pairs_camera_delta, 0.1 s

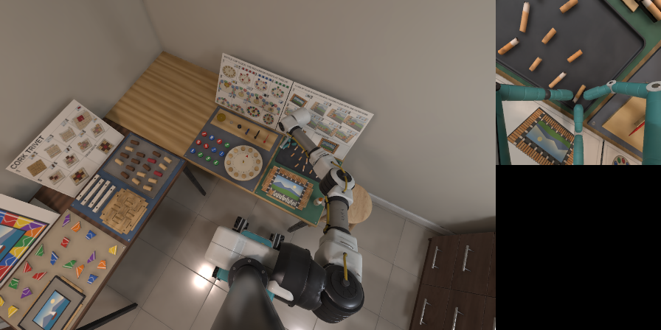R 240 -114 1300, 0 36 93, -93 -33 13, 18, tips 0 -16 168, 13 8 168, -13 8 168. Camera 1179, 0 -36 -93

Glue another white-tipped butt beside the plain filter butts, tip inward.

position x=+0 y=+0 z=+0 rotation rx=+0.1 ry=+0.2 rz=+0.0 grip=-1 thumb thumb_x=+0 thumb_y=+0 thumb_z=+0 index index_x=+0 index_y=+0 index_z=+0 middle middle_x=+0 middle_y=+0 middle_z=+0
